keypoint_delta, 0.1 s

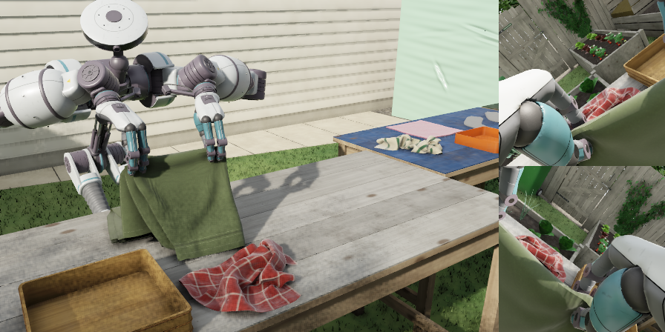R -288 358 1036, 9 98 -20, 58 -21 -78, 1, tips 21 46 152, 34 67 155, 5 67 155. L -105 359 1122, 9 98 -19, -37 22 91, 1, tips 23 -49 152, 30 -71 154, 6 -69 154. Base. Camera 1383, -1 33 94, 100 2 0

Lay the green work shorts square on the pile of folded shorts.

R494501509507497490502498497t504528489i496480491m501488494 L495501509505497490501498498t502474489i499517493m500509497 B500500500
